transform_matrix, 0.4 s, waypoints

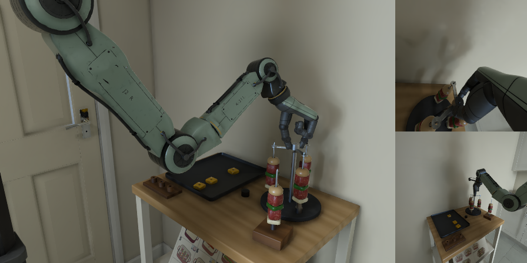R 720 -129 224, 1 -1 -100, 78 -62 1, 11, tips 20 33 149, 21 73 150, 8 54 76, -14 51 67. Base. Camera -153 -614 584, 65 69 -32, 73 -69 -1
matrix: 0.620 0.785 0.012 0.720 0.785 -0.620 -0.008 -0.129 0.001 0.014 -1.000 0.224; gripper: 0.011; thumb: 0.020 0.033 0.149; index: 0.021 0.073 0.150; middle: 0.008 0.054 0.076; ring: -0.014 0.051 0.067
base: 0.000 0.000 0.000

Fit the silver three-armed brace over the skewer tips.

matrix: 0.619 0.785 0.012 0.720 0.785 -0.619 -0.008 -0.129 0.002 0.014 -1.000 0.214; gripper: 0.000; thumb: 0.022 0.046 0.146; index: 0.023 0.062 0.147; ring: -0.014 0.051 0.068
